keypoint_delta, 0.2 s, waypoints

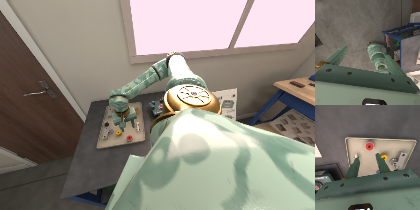R -167 494 353, 0 100 0, -90 0 -44, 48. L -496 173 -293, -1 100 0, 27 0 96, 110. Base. Head -74 42. Camera 597, 0 67 74, 100 0 0

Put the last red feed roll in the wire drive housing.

R497528487500500494496499504 L500500500 B500500500
